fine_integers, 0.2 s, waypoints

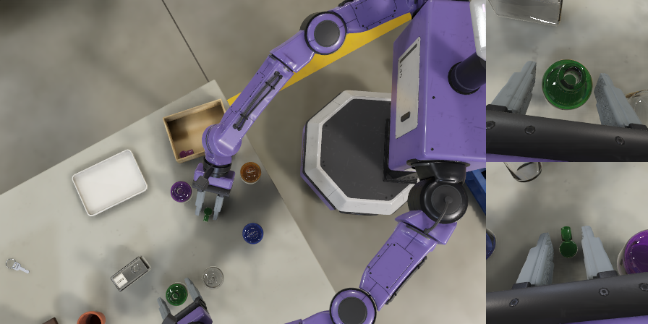R 569 301 18, 14 81 -57, 99 -17 0, 36. L 629 512 28, 46 -55 -70, -77 -64 0, 72. Camera 470 323 1265, 1 -12 -99, -100 -8 -1
56939,30106,1849,-18046,-15145,-9355,3631,62904,51214,2833,23789,-11115,10049,7243

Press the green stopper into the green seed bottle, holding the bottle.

56947,30118,1841,-17967,-15211,-9306,31,62918,51241,2900,23797,-11115,10049,3243
